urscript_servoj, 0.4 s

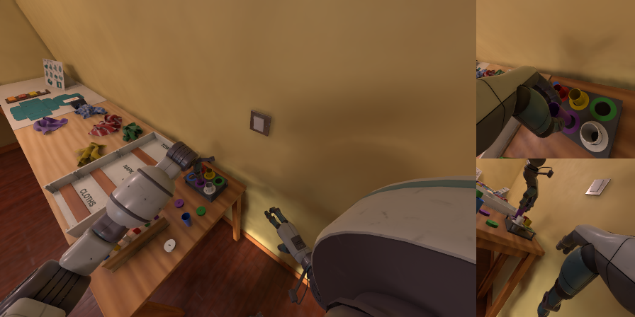R joints -46 -3 14 138 23 -8 -13, 279 -308 73, 57 -10 -82, 80 -14 58, 119, tips 21 -14 152, 30 130 154, 6 130 154. L joints 62 15 -65 97 23 -80 49, 681 -141 136, -1 0 -100, -95 30 1, 27, tips 22 -33 153, 34 -80 154, 9 -82 154. Torso joints 541. Camera 134 -42 742, 61 -37 -70, -52 -85 0
servoj([-0.7947, -0.0510, 0.2494, 2.4165, 0.4077, -0.1460, -0.2234]) # right
rq_move(0) # right
set_thumb([0.021, -0.014, 0.152]) # right
set_index([0.030, 0.130, 0.154]) # right
set_middle([0.006, 0.130, 0.154]) # right
servoj([1.0759, 0.2644, -1.1273, 1.6986, 0.3998, -1.3946, 0.8613]) # left
rq_move(197) # left
set_thumb([0.022, -0.033, 0.153]) # left
set_index([0.034, -0.080, 0.154]) # left
set_middle([0.009, -0.082, 0.154]) # left
set_torso([0.541])

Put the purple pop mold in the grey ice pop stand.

set_middle([0.006, 0.130, 0.155]) # right
servoj([1.0684, 0.2636, -1.1277, 1.6884, 0.3981, -1.3824, 0.8591]) # left
rq_move(229) # left
set_thumb([0.023, -0.046, 0.150]) # left
set_index([0.033, -0.074, 0.152]) # left
set_middle([0.009, -0.075, 0.151]) # left
